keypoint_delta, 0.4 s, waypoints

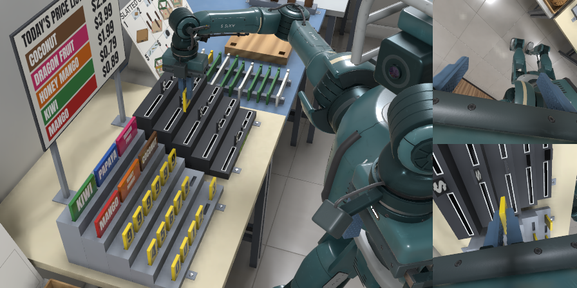R -71 808 1103, 0 100 -1, 95 -1 -31, 7. L 182 482 327, 0 100 0, -21 0 98, 110. Base. Camera 1025, 1 67 74, 100 -1 0

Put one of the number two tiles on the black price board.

R464476657506501498492501503 L500500500 B500500500
